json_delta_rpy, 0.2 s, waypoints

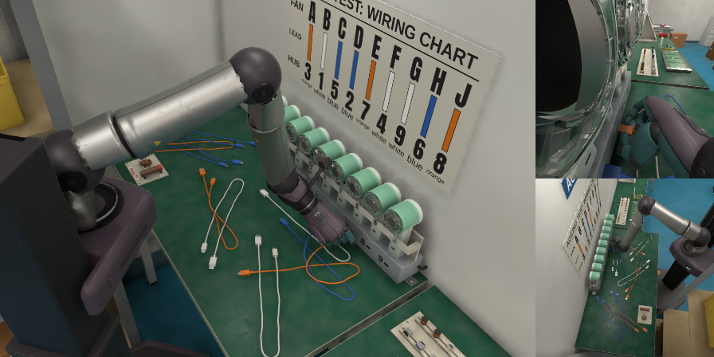R 364 -491 21, 39 -45 -80, -75 -66 1, 4, tips 16 33 107, 18 59 109, 7 45 62, -10 44 55, -22 42 51. Base. Camera -459 -472 901, 73 17 -66, 24 -97 1

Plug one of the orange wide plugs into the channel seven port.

{"arm": {"position": {"x": 2.5, "y": -3.0, "z": 0.2}, "rotation": {"roll": 0.0, "pitch": 0.0, "yaw": -0.1}, "grip": 0.00, "thumb": {"thumb_x": 4.0, "thumb_y": 17.8, "thumb_z": -9.8}, "index": {"index_x": 4.3, "index_y": -18.0, "index_z": -11.6}, "middle": {"middle_x": 0.0, "middle_y": 0.0, "middle_z": 0.5}, "ring": {"ring_x": -0.5, "ring_y": -0.1, "ring_z": 0.3}, "little": {"little_x": 0.4, "little_y": 0.0, "little_z": 0.1}}, "base": {"forward": 0.1, "left": -0.1, "turn_left": 0.0}}
